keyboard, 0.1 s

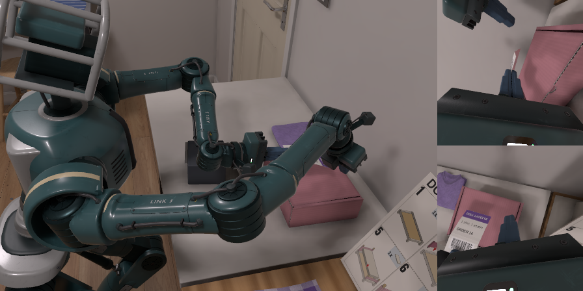R 330 649 760, 40 86 33, 65 -1 -76, 0. L 200 666 833, 97 10 22, -10 99 -3, 0. Base. Camera 830, 2 61 79, 100 -3 0

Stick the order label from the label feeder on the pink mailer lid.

L> x1 B 7 0 0.0
